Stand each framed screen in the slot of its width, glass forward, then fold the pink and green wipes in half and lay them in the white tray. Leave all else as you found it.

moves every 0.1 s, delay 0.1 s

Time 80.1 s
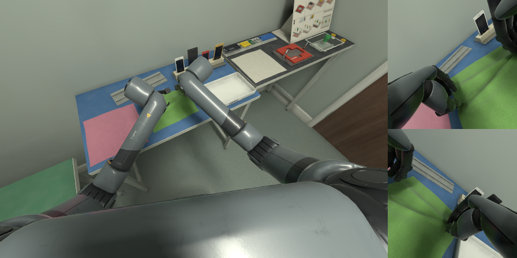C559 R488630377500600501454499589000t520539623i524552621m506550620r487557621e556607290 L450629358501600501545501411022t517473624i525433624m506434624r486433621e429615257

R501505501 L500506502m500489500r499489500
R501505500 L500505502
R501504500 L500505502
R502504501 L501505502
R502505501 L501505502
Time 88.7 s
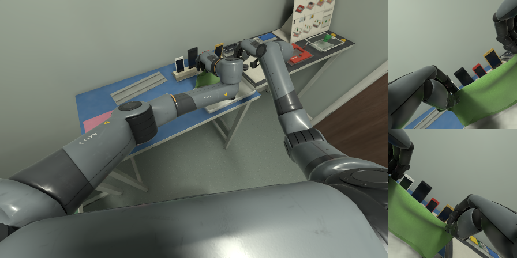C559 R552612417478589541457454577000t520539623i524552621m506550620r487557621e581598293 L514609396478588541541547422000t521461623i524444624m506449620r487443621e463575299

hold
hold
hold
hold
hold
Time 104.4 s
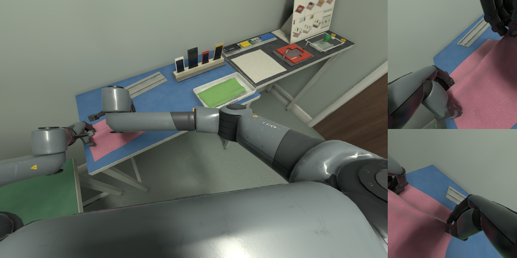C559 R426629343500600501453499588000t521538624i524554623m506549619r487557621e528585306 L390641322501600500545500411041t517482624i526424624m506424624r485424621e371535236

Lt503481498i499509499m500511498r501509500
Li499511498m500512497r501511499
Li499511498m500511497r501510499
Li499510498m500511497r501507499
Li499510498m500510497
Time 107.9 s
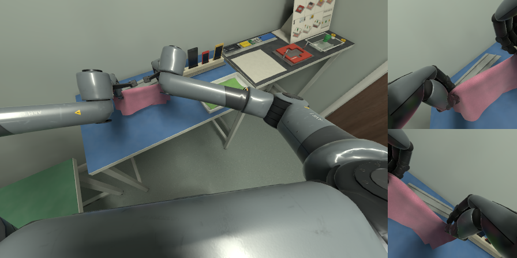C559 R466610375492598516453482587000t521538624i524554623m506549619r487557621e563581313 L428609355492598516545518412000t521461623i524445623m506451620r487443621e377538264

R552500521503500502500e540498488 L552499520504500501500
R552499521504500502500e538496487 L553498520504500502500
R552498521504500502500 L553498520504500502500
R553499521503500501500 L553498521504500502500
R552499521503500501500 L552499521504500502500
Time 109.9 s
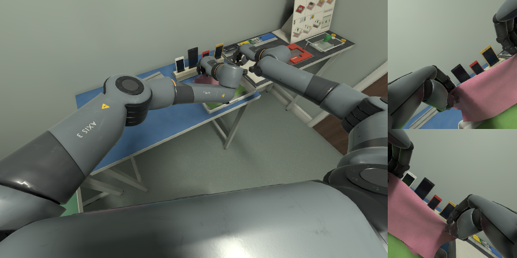C559 R552619416478589540457454577000t521538624i524554623m506549619r487557621e604569296 L515616395479589541542546422000t520461623i524445623m506451620r487443621e463561304

R510522483499500499500 L509521484
R510519481 L509520482499500500500
R510519481499500499500 L508520480498500499500e503506497
R510519481498500500500 L509519480
R510518481497500499500 L509518481498500499500
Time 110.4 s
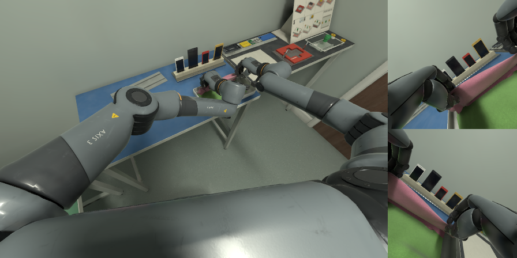C559 R557631407479590539456456578000t521538624i524554623m506549619r487557621e607574290 L520628386480589540542545421000t520461623i524445623m506451620r487443621e465567302

R510516482496500498500 L509516482496500498500
R509513483495500497500 L509512483494500497500
R508511484493500496500 L508511483492500496500
R508508485491500495500 L508509484491500495500
R507507487491500495500 L507507487491500495500
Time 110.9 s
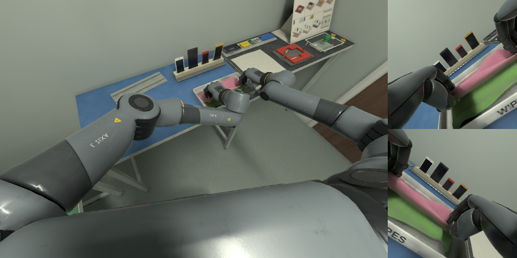C559 R563638397483594530454466582000t521538624i524554623m506549619r487557621e611573284 L525635376484594531544534417000t520461623i524445623m506451620r487443621e466570301

R505504492 L504504492
R502501497498500499500
hold
hold
hold
hold
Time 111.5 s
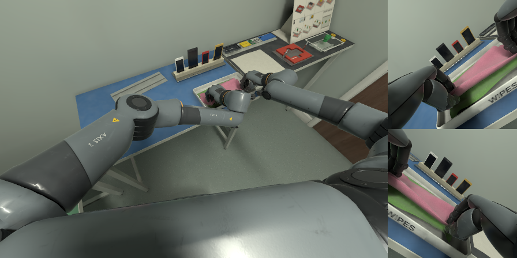C559 R565640394487596523453473584000t521538624i524554623m506549619r487557621e613569284 L526637373488596525545528415000t520461623i524445623m506451620r487443621e465571301

R500500500t495492500i501510502m500514505r499506500 Lt496510500i501490502m500484505r499493500
Rt495489500i501513502m500515505r499508500 Lt495512500i501487502m500480506
Rt495488500i501514502 Lt495512500i501487502
Rt499495500i500504500 Lt499504501i500496501m500496501
Rt501500500i500499500 Li500501500m500503499r500499500
Rt501502500 Lt501498500i500503500
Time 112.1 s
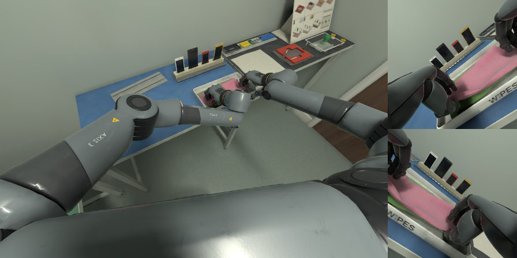C559 R565640394487596523453473584022t516527624i525567625m506564624r486564621e612569284 L526637373488596525545528415024t516473623i525433625m506432626r486436621e465571301

R499499500499500500500i500498500 L500499499499500500500
R499497499 L500498499498500499500
R500495498498500499500 L501496499
R502495497 L501494498498500499500
R502495497498500499500e503490501 L501495497
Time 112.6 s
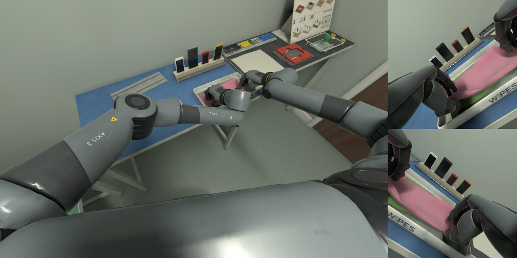C559 R565639394488597522453475585018t517529624i525564625m506564624r486565621e613568284 L527636372488597523545526415018t517471623i525436625m506436625r486436621e464571301

L501497498e499496502
hold
R500500500
hold
hold
R503490492t500495500i501506500m500506500r500505500 L504491493499500499500t500506500i501494500m500494500r499494500e499488505
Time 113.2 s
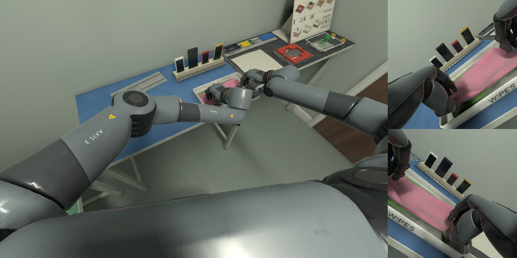C559 R565637393489597520453477585018t517529624i525564625m506564624r486565621e613565285 L527634371489597522545524414018t517471623i525436625m506436625r486436621e464569302

R507479485499500499500t500489500i501511500m500511500r499511500 L507480486t500511500i501489500m500489500r499490500e497480508
R509467484498500498500t500484500i502516500m500516500r499515500 L507469484498500499500t500516500i502484500m500484500r499489500e495481508
R509459487497500499500t500483500i502516500m500516500r499516500 L505463486497500498500t500516500i501484500m500484500r499485500e490483507
R512456494497499499500 L497460487496500498500r499488500e483483508
R517457501498499499500t500494500 L489460488497499499500e478482508
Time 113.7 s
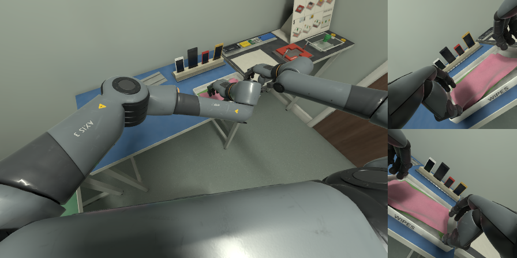C559 R569625387490598518453480586049t517515624i527580625m506580624r484579621e618554280 L530623365491598519546521414049t517486624i527420625m506420625r485423621e460561305

R520461504499499499500 L485465489498499499500e477484507
R518468504 L485472490498500500500
R511482502 L490484494
R504494501 L497495498499500500500
L500500500
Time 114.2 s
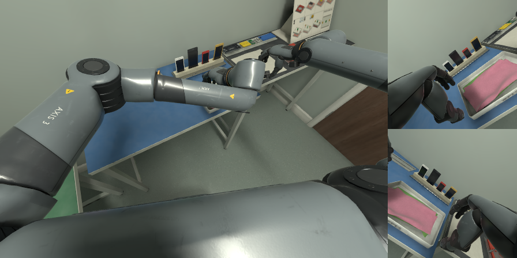C559 R578606388491598516452482586060t517508624i527585625m506585624r484585621e620543277 L524606360493599515546517413060t517491623i527415625m506415625r484415621e450553309

hold
hold
hold
hold
hold
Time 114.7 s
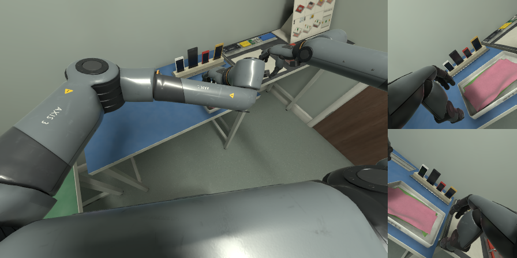C559 R579607388491598516452482586060t517508624i527585625m506585624r484585621e620543277 L523606360493599515546517413060t517491623i527415625m506415625r484415621e450553308

hold
hold
hold
hold
hold
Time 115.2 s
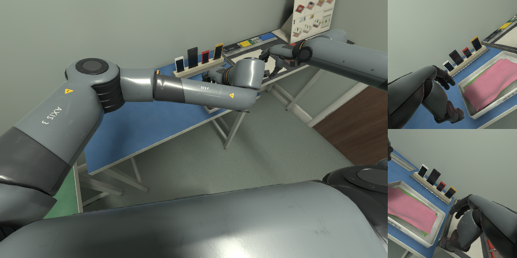C559 R578607388491598516452482586060t517508624i527585625m506585624r484585621e620543277 L523606360493599515546517413060t517491623i527415625m506415625r484415621e450553308

hold
hold
hold
hold
hold
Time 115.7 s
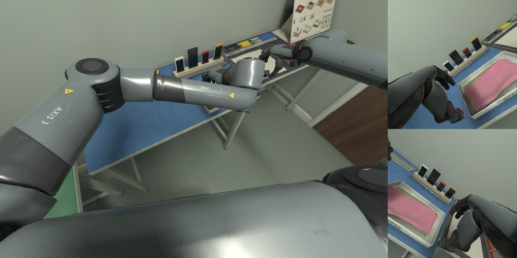C559 R578607388491598516452482586060t517508624i527585625m506585624r484585621e620543277 L523606360493599515546517413060t517491623i527415625m506415625r484415621e450553308

done
